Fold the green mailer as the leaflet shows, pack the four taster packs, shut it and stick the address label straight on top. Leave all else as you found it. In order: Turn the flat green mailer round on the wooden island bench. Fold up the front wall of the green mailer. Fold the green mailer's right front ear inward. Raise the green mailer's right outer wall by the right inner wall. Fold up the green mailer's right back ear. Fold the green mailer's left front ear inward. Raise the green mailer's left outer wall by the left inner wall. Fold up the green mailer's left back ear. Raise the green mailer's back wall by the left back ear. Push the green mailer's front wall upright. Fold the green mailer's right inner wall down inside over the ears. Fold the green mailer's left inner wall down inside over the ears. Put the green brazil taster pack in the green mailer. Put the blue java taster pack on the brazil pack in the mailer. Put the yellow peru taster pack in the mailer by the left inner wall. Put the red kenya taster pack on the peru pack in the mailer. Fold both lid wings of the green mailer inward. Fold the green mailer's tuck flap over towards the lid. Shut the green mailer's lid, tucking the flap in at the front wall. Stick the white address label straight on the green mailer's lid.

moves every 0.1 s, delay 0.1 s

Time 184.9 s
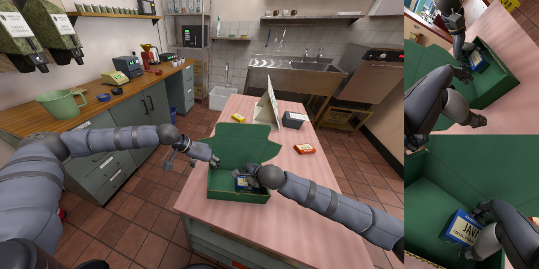C540 R549638332500600499509501600065t515504625i524584625m506584625r490542559l478540554e616592264 L501617337511597520401509511080t515500625i524406626m506406625r490459566l478461559e397564310

Rt500501500r500500504l501498503
Rl501499503
Rm500501500r500500502l500500502
Rr500500502
Rl500500501
Rr500499502l500500501
R500494500 L500492501500498500500
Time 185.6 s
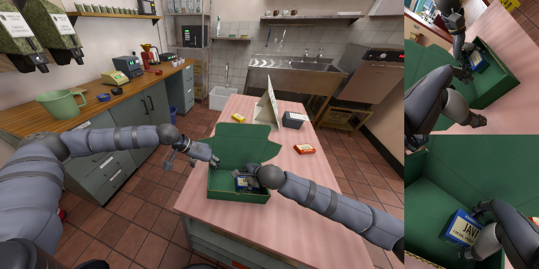C540 R549638332500600499509501600071t515504625i524590625m506590625r490541564l479539558e616592264 L501617337511597520401509511080t515500625i524406626m506406625r490459566l478461559e397564310

R500484500 L499479503499494500500
R500472499 L499464505498490500500
R500463499500501500500 L498453507498487499500e498476500
R503459498500502500500 L498448508498485499500
R506456496500503500500 L498446508498485500500
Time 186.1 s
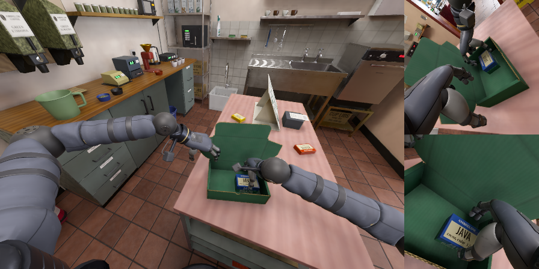C540 R549627332500600499510501600071t515504625i524590625m506590625r490540566l479539559e616588266 L501604339509598519400509497080t515500625i524406626m506406625r490459566l478461559e396558310

R510456493500505500500 L498446508497485500500
R513457491500507500500e507477503 L498446508497485499500
R513461491500507500500 L498447508497485499500
R510468492500505500500 L498446508498485500500e510471502
R507479495499503500500 L498448508498484500500e510471501
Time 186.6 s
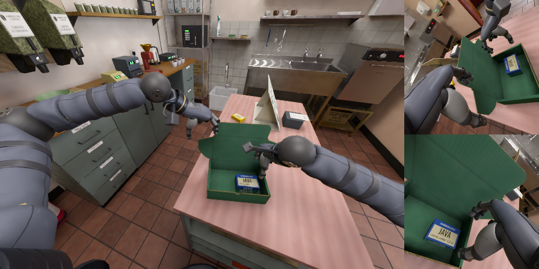C540 R555604329500600500519500598071t515504625i524590625m506590625r490540566l479539559e620577268 L499574344505599516406510469080t515500625i524406626m506406625r490459566l478461559e398545310

L499453509497484500500e511473501
L498466510497483499500
L498483510497482499500
R499500500 L497502510497482500500
L497518510497482500500
